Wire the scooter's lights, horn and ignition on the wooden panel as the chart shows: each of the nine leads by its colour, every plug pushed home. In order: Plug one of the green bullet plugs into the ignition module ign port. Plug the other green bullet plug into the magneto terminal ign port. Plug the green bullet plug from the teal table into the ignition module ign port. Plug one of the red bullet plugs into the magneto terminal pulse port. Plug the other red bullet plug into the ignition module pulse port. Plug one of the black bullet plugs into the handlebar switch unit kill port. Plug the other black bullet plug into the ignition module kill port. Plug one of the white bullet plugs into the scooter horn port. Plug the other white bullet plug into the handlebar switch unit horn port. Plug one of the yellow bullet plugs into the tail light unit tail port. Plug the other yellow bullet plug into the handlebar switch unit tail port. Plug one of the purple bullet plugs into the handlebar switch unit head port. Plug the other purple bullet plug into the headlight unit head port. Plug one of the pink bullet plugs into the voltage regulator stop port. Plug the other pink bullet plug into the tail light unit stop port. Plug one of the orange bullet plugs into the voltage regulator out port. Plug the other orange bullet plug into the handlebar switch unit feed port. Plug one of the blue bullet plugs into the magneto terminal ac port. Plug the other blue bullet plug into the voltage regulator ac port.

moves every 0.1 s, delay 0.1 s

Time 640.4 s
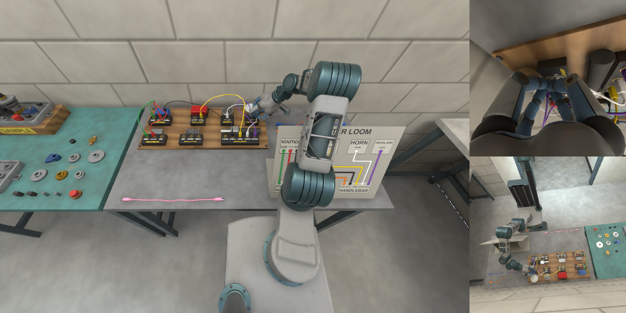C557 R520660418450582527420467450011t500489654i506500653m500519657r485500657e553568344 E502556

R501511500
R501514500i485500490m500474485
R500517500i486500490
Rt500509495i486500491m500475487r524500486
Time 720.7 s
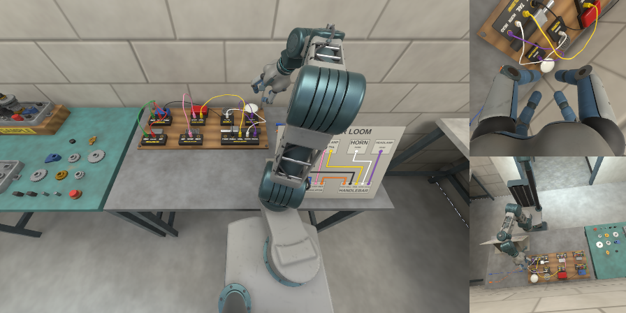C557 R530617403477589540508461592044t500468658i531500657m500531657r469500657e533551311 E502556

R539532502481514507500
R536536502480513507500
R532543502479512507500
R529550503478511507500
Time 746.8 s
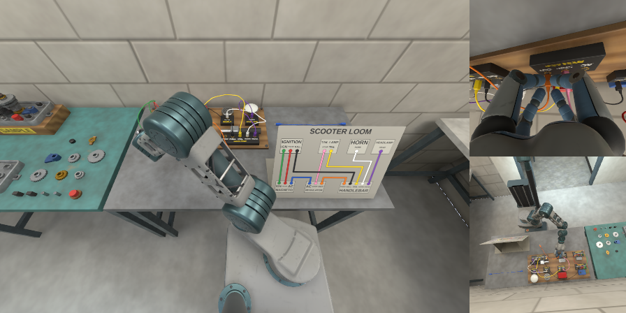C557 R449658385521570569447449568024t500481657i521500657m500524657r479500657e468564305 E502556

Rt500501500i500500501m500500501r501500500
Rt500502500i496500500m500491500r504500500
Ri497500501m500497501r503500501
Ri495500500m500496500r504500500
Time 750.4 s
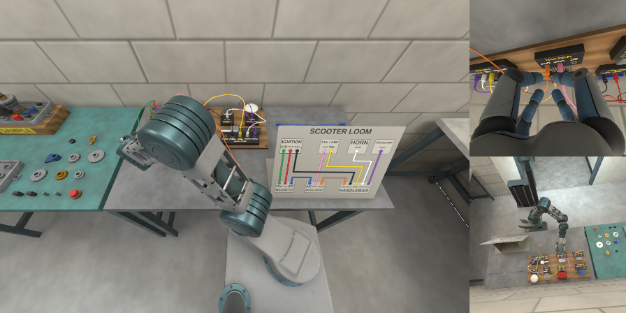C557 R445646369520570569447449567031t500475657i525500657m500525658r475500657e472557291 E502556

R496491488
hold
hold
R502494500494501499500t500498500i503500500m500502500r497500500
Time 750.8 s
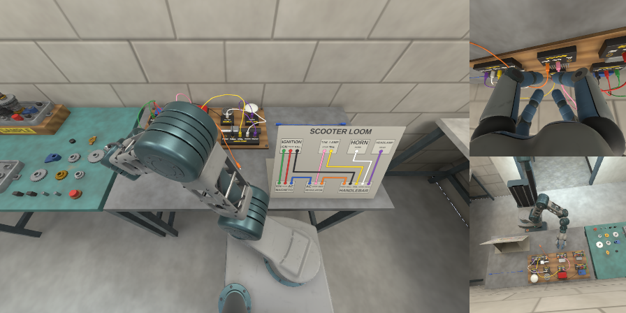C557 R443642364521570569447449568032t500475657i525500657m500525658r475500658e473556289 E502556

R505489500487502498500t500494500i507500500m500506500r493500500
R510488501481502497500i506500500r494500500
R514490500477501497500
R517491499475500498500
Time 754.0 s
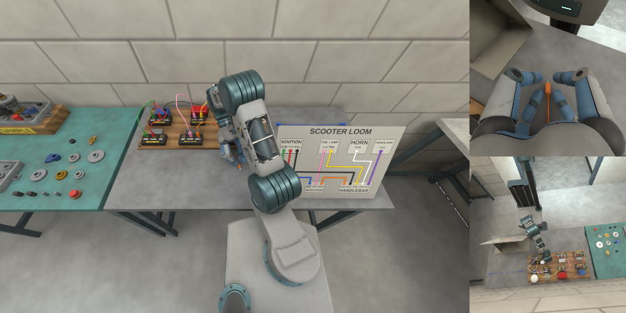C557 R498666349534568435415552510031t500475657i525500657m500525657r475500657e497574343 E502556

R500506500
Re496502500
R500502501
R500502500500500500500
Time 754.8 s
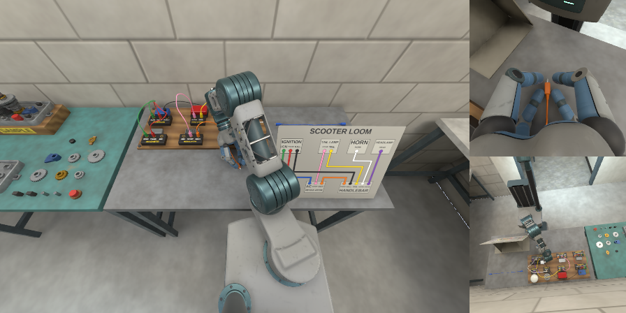C557 R498669349534568435415552510023t500479658i522500658m500521657r479500657e496575343 E502556

Rt500505500i495500500r502500500
Rt500501499i498500499m500497499r504500498
Rt500502499i496500498m500496498r505500498
Rr505500498
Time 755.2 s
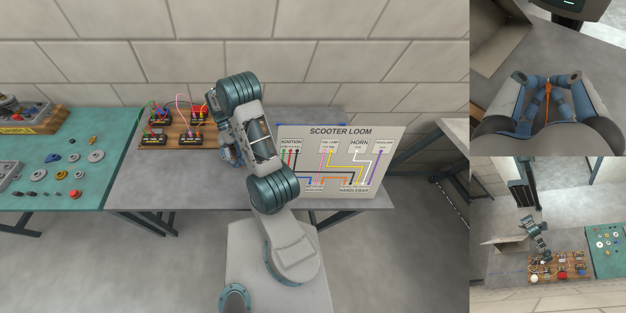C557 R498669349534568435415552510018t500484657i517500657m500520657r481500658e496575343 E502556

hold
hold
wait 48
R500501500
hold
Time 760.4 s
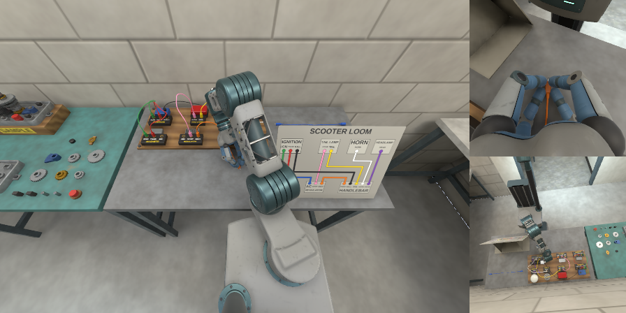C557 R498669349534568435415552510017t500484657i515500656m500520657r481500658e496575343 E502556

R500501500
R500502500r504500498
R500503500
Rr504500498
R500500500
R500496501
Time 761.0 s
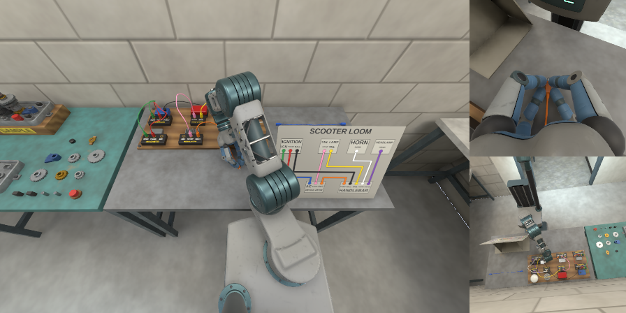C557 R498669349534568435415552510017t500484657i515500656m500519657r482500657e496575343 E502556

R500489502
R499482502
R498477503
R497477504
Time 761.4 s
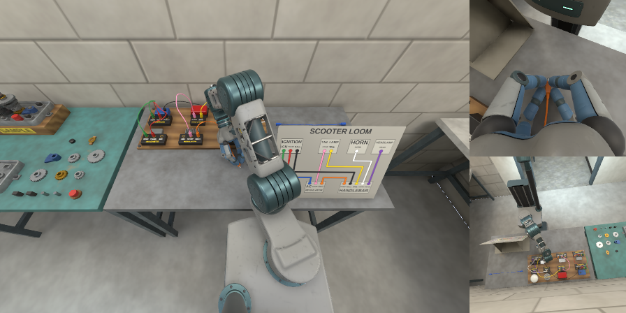C557 R497662350534568435415552510017t500484657i515500656m500520657r482500657e498572341 E502556

R498486503
R500495501
hold
R500500500
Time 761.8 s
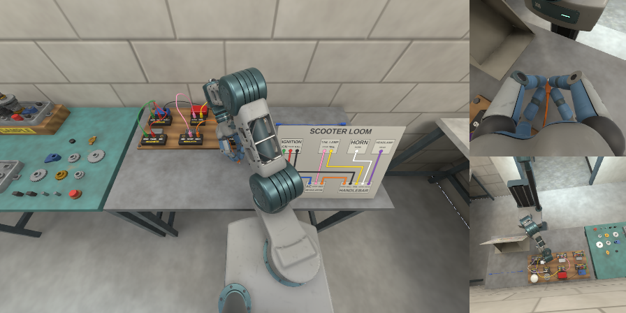C557 R497658351534568435415552510017t500484657i515500656m500520657r482500657e499571341 E502556

hold
hold
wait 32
R500484501505501500500
R499468502511503500500
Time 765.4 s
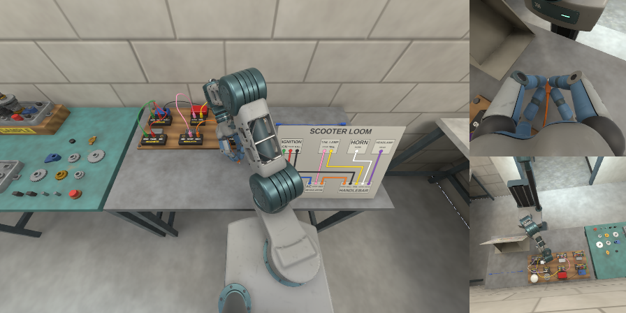C557 R497656351534570437415552512017t500484657i515500656m500520657r482500657e500569339 E502556

R498460504518504501500
R496462507522506500500
R494466512524507500500
R493471514524507501500
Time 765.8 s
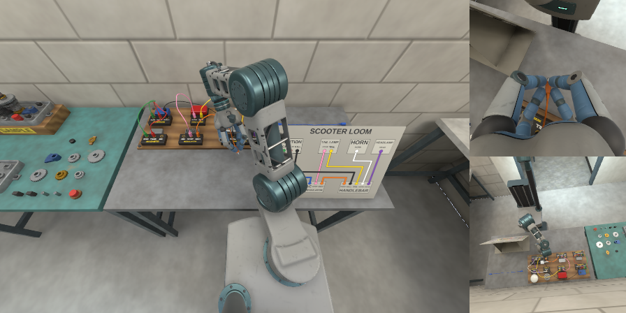C557 R495641355529586458417544533017t500484657i515500656m500520657r482500657e508558325 E502556

R492476516524506501500
R490481518524506501500
R489487520524507502500
R490493520524507503500
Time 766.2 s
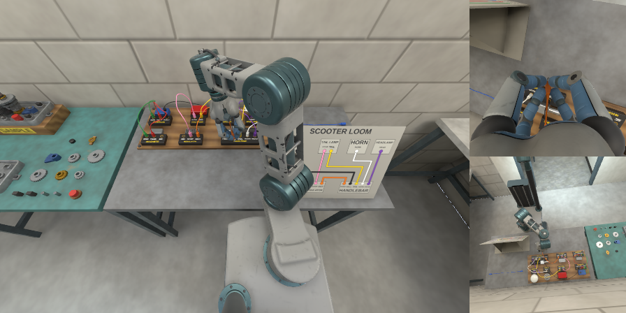C557 R491633364524596489420526554017t500484657i515500656m500520657r482500657e514554316 E502556

R490498520524506503500
R489503521525506503500
R489508520525506504500
R490513518525506505500
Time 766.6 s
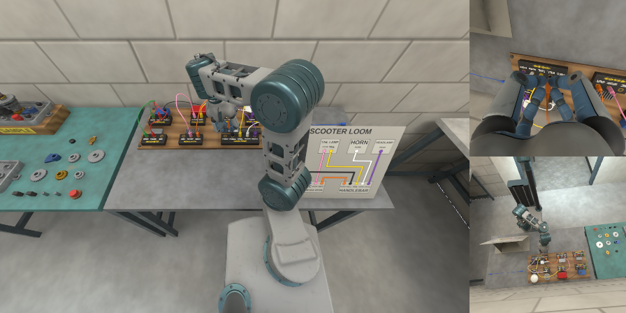C557 R487634373520596521426501567017t500484657i515500656m500520657r482500657e517551309 E502556

R492519517525505506500
R492525515525504506500
R493530511524504506500
R494533508523503506500
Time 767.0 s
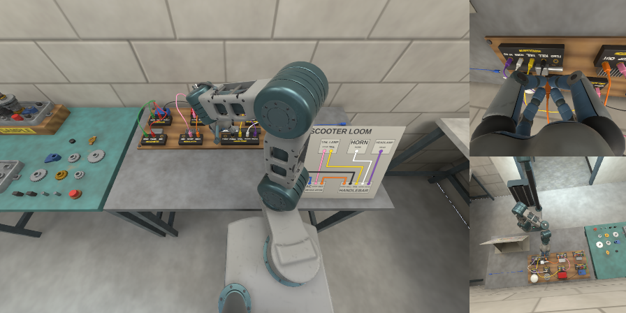C557 R484643381516584552432471567017t500484657i515500656m500520657r482500657e515551307 E502556

R496532504518502505500
R499528501511501504500
R500518499505500502500
hold
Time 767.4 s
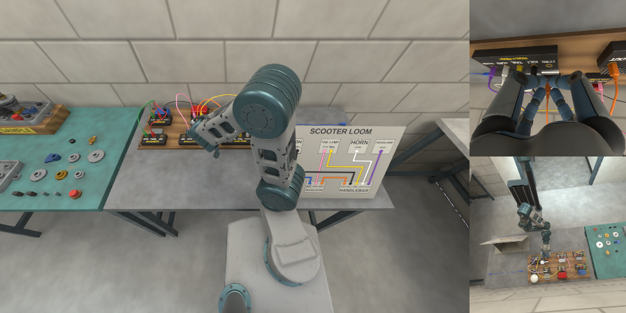C557 R483654382513574567435455562017t500484657i515500656m500520657r482500657e507553309 E502556

hold
hold
hold
hold
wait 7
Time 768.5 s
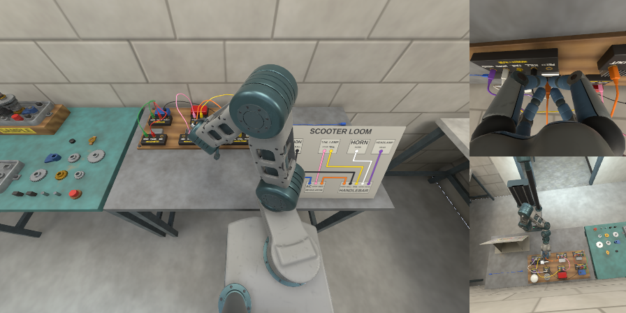C557 R482654382513574567435455562017t500484657i515500656m500520657r482500657e506553309 E502556

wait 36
R500506499
R500513499
R499513499
R499509500
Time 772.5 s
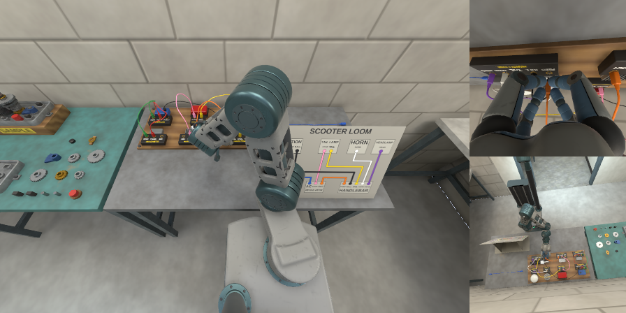C557 R482658382513574567435455562017t500484657i515500656m500520657r482500657e503555310 E502556

R500505501
R501503503
R501502503
R501502501
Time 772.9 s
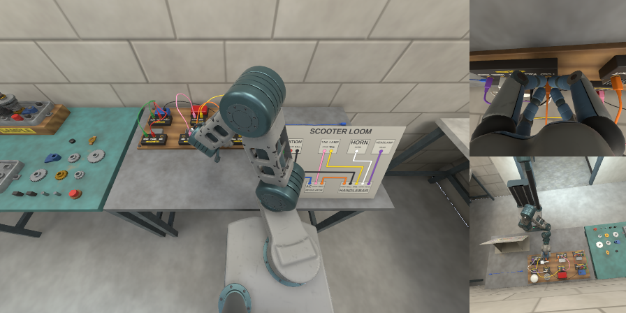C557 R482660383513574567435455562017t500484657i515500656m500520657r482500657e502555311 E502556

R500502499
hold
R500501499
hold
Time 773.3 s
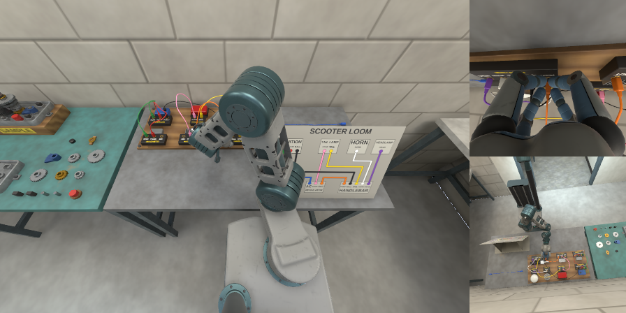C557 R482660383513573567435455562017t500484657i515500656m500520657r482500657e502556311 E502556

hold
hold
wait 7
Rt500506497i491500495m500488494r513500494
Rt500514492i479500487m500476486r525500486
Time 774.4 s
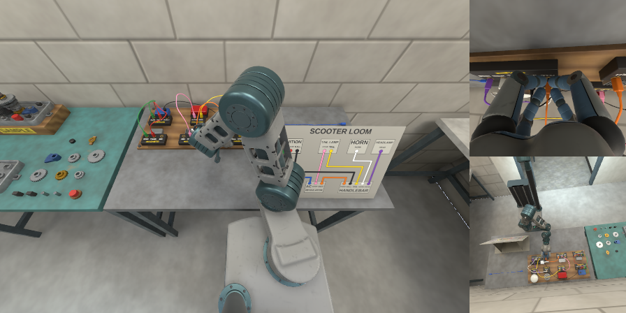C557 R482660382513573567435455562016t500485656i514500655m500520657r482500657e502556311 E502556

R500501501t500521486i470500478m500465476r535500475
R500503501t500515491i478500485m500469480r531500479
R500504501t500507495i488500492m500477487r523500486
R500505500t500501499i497500498m500485493r514500493
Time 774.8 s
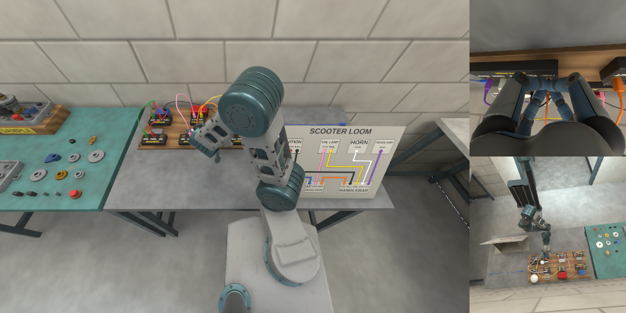C557 R482660383513573567435455562010t500490653i507500651m500518656r484500656e501556312 E502556

R500506500t500495502i506500503m500494498r505500498
R500507500t500493503i509500504m500498499r501500499
R500507501r502500499
Rt500501500i499500499m500490496r509500496
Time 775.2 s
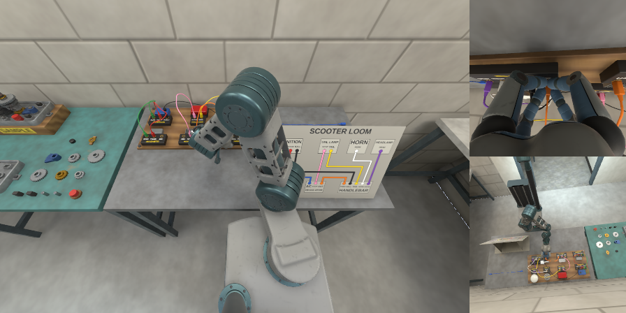C557 R482662383513573567435455561015t500486654i513500654m500520657r482500657e500556312 E502556

Rt500509495i484500490m500476487r523500487
Rt500518489i473500480m500465477r534500476
Ri475500481m500465476r534500476
Ri478500484m500466477
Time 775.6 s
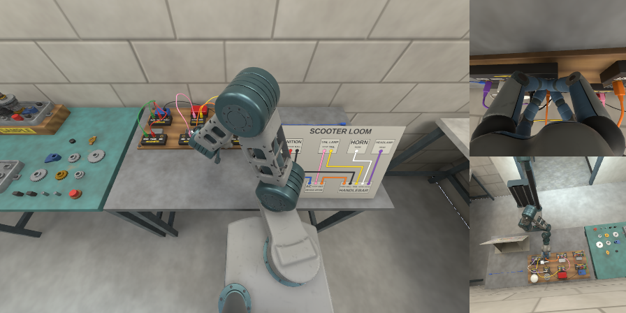C557 R482662383513573567435455561009t500490652i507500651m500518656r485500655e500556312 E502556

hold
Rt500515491i478500484
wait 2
Rt500510495i485500490m500473484r526500484
Rt500504498i493500496m500481490r518500490
Rt500498501i501500500m500489495r510500495
Rt500492503i509500504m500498499r501500500
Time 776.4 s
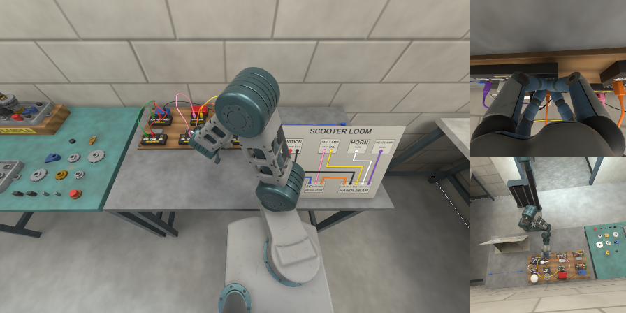C557 R482662383513573567435455561011t500489653i509500652m500519656r484500656e500556312 E502556

hold
hold
Rt500502499i494500497m500486493r513500493
Rt500511494i481500488m500473484r526500484
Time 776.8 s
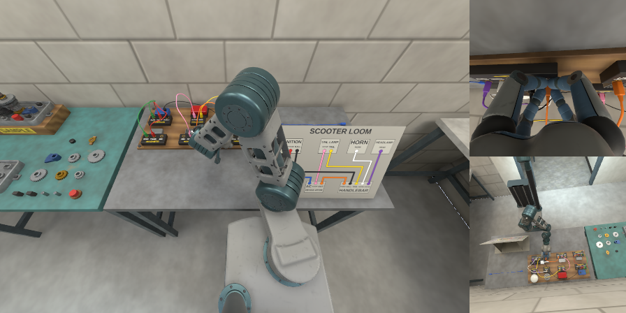C557 R482662383512573567435455561014t500487654i512500653m500520657r483500656e500556312 E502556

R500500500500500500500t500517489i473500480m500464476r535500476
Ri476500483r533500477
Rt500514491i478500484m500466477
hold
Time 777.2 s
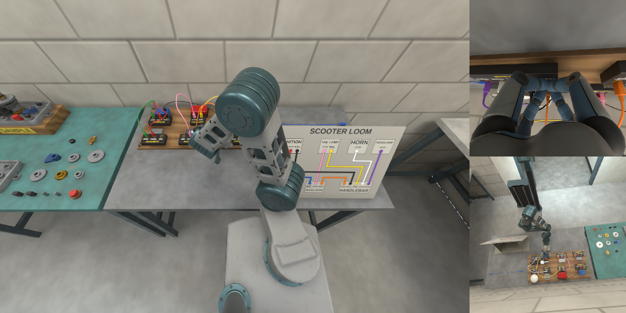C557 R482662383513573567435455561009t500490652i507500651m500518656r485500655e500556312 E502556

hold
R500501500t500512493i481500487m500469480r529500480
R500502500t500501499i496500497m500483491r515500491
Rt500488504i513500504m500500499r497500500
Rt500483505i520500506m500507501r490500502
Rm500507502r489500502
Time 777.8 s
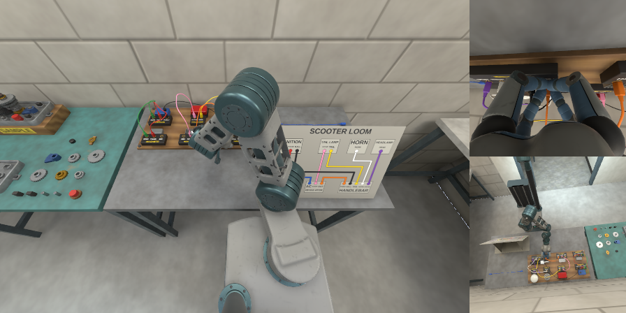C557 R482662383512573567435455561015t500486653i512500652m500520656r482500656e500557312 E502556

Rt500485505i514500505m500507501r490500502
Rt500486505i513500505m500503501r496500501
Rt500486505i513500505m500501500r501500500
R501504499t500485506i514500506m500499500
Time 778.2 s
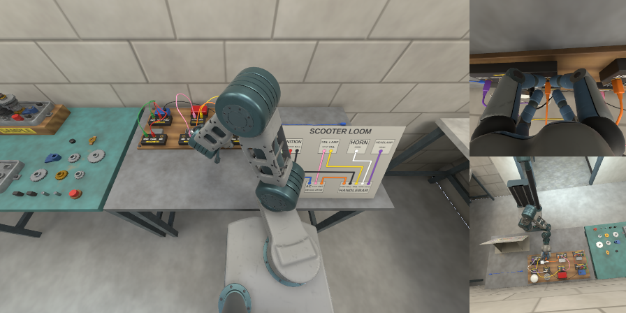C557 R482661383512573568435454561027t500481654i519500654m500527658r473500658e500556312 E502556

Rt500485506i515500506
R501502500499500500500t500485506i516500506
R502499502499500501500t500485506i516500506
R502496503499500502500t500486505i515500505
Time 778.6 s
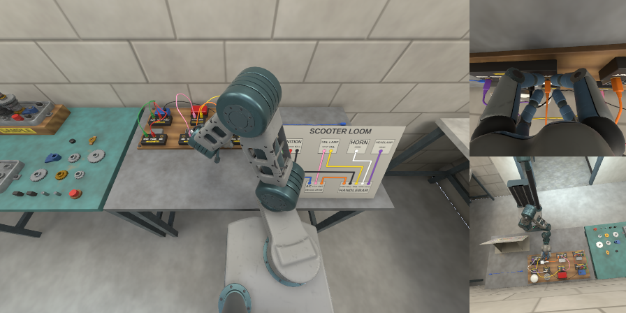C557 R482660383512573567435454561031t500476657i523500656m500526657r475500657e502556312 E502556

R502494504500500503500t500488504i513500504
R501495504t500506500i495500500m500490500r505500500
R500497502500500501500t500512498i484500498
Rt500514497i485500497m500495500r505500500
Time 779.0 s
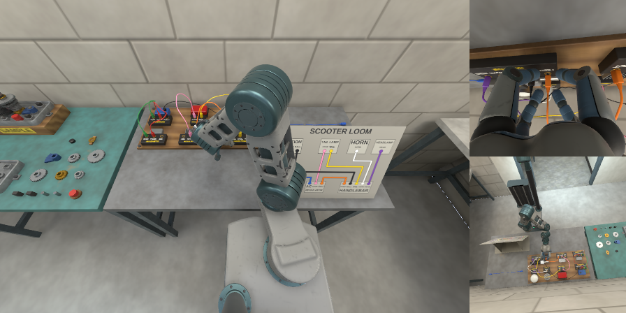C557 R482658384510573567437452561032t500471660i530500660m500522658r477500658e505554311 E502556

Rt500510498i490500498m500496500r505500500
Ri495500499r505500500
Rt500504498i495500498m500495498r504500498
Rt500507496i489500495m500489495r509500495
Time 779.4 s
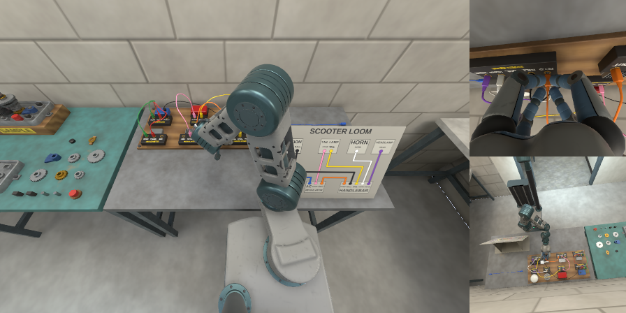C557 R482657384509573567437452561014t500484658i517500658m500517658r483500658e505554311 E502556

Rt500501500i499500500m500499500r502500500
Rt500498501i501500501r499500501
R500501500t500502499i497500498m500494497r505500498
Rt500507497i489500495m500487494r512500494
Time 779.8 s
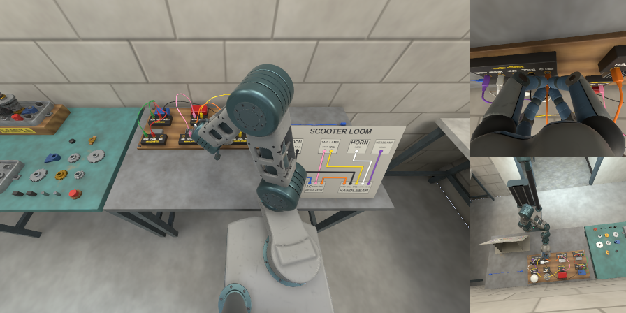C557 R482657384509573567437452561012t500485657i514500657m500515658r483500657e505554311 E502556

R500502500t500506497i491500495m500489494r510500495
R500503500t500505498i492500496m500489494r511500495
R500506501r510500495
R500508501i494500497m500490495
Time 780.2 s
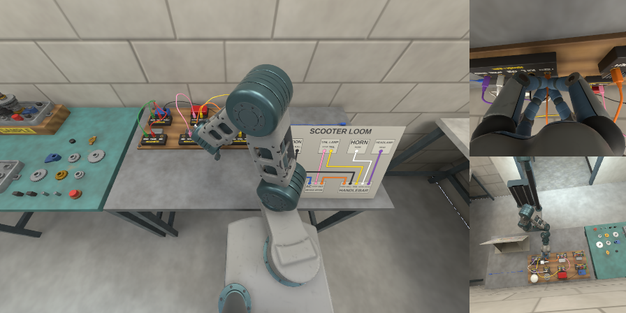C557 R482658384509573567437452561007t500488656i510500655m500514657r485500656e504555311 E502556

R501510500t500503499i495500498r509500496
R501510500m500491496r508500496
R500511500t500502499i496500498
R500512501m500492496
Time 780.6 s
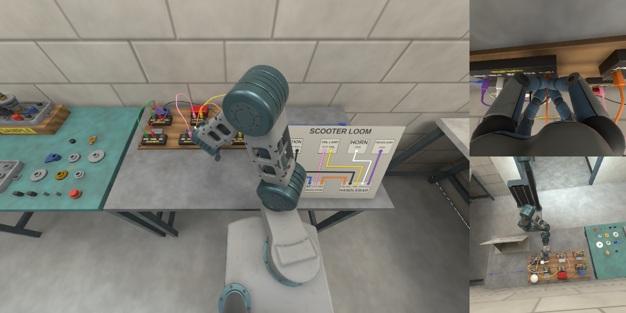C556 R482659385509573568437451561007t500488655i510500655m500514657r485500657e503556312 E502556

Rt500501500i498500499m500493497r506500497
Rt500499500i500500499m500494497r505500498
Rt500494501i506500501m500501499r499500499
Rt500489502i513500503m500508501r493500501
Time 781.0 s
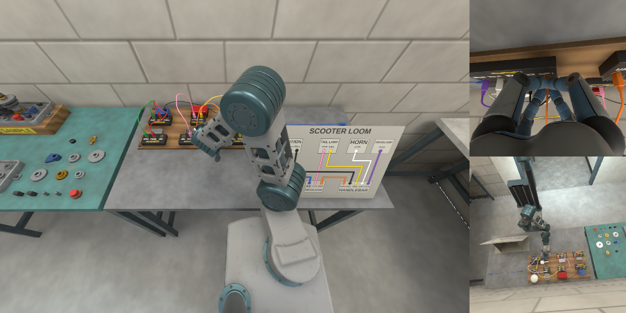C556 R482660385509572569437451560008t500488656i511500655m500515657r484500656e502556313 E502556

Rt500488502i514500503m500510501r491500501
Rm500509501r493500501
Rt500489503i511500503m500505500r495500501
R501504500t500488504i512500504m500502500r498500501
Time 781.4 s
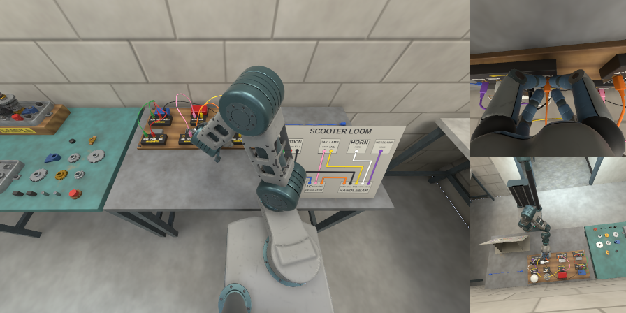C557 R482661384509573568437452561024t500482655i517500655m500525658r475500657e502556313 E502556

Rt500487504i513500504
Rt500486504i514500504
R501504500t500486505i514500505r500500499
R501503500t500485505i515500505
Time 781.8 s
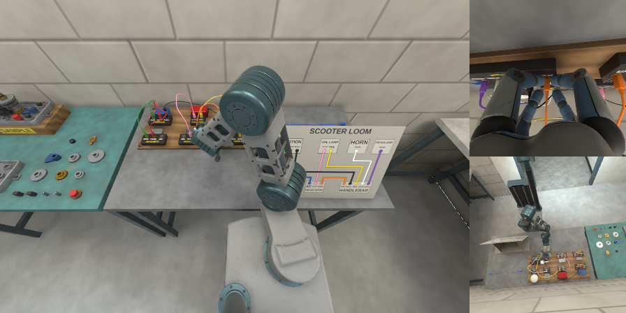C557 R482661385509573568437451561028t500479655i521500655m500526658r474500658e502556313 E502556

R502503499t500485505i515500505
R502501499i514500504
R501499499t500487504i513500504
R501497500t500498501i499500500m500495498r503500499
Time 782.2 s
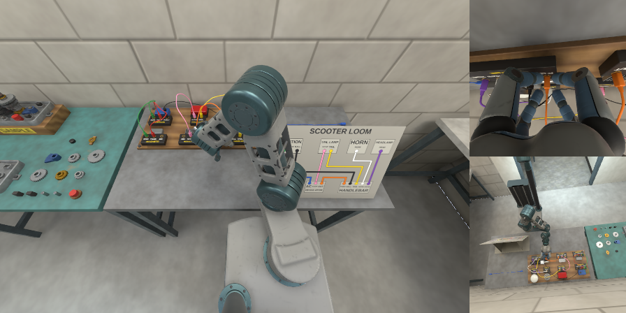C557 R482659384509573568437452561034t500473657i527500657m500526658r474500657e504555312 E502556

R501494500t500507498i489500496m500490496r509500497
R500489495t500514495i480500492m500485493r514500494
R498485486t500512495i483500493r512500495
R496482476t500497501i506500502m500508503r493500503e517493484
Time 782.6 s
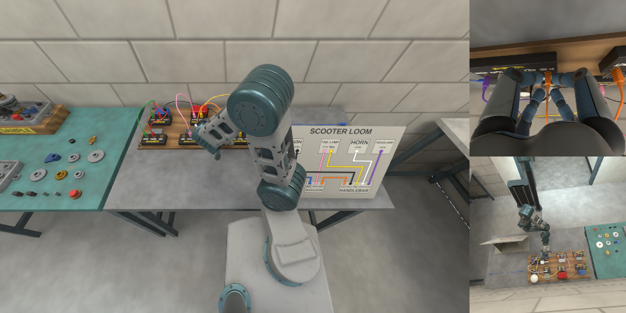C557 R482656383509573567437452561016t500480655i517500654m500515653r484500653e507553308 E502556

R496478469e524494483
R497474465e527494484
R495472461i505500502e527495486
R495478468e520498491
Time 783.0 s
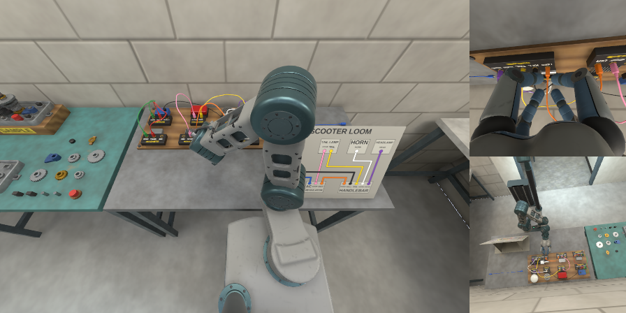C557 R480646369509573567437452561030t500475657i524500657m500524657r476500657e518551302 E502556

R498490484
hold
hold
hold
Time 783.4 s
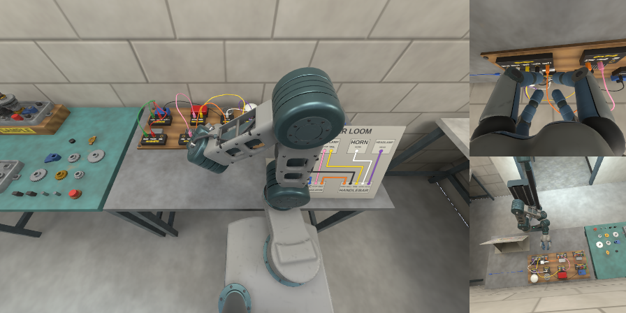C557 R479641363509573567437452561032t500475657i525500657m500525657r475500657e521550300 E502556

R504487502499505502500t500494500i506500500m500506500r494500500
R508474506499510505500
R517469512498515509500
R526471518497519511500
